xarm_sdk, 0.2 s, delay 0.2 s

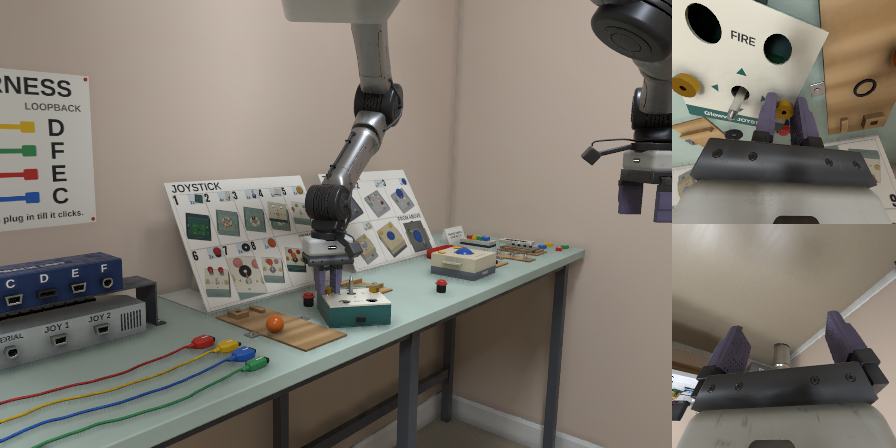R 537 87 247, 0 0 -100, 0 100 0, 94. L -7 272 65, 0 0 -100, -96 -29 0, 21. Base. Camera -45 -825 362, 5 99 -15, 100 -5 1
right.set_servo_cartesian([537.0, 87.4, 247.3, -180.0, 0.0, 179.9])
right.set_gripper_position(850)
left.set_servo_cartesian([-6.6, 271.7, 64.5, -180.0, -0.1, -73.1])
left.set_gripper_position(186)
base.move(0.0, 0.0, 0.0)

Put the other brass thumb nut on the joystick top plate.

right.set_servo_cartesian([536.9, 87.0, 247.2, -180.0, 0.0, 179.9])
left.set_servo_cartesian([-6.6, 271.7, 61.5, -180.0, -0.1, -97.0])
left.set_gripper_position(116)
base.move(-0.1, -0.1, 0.0)
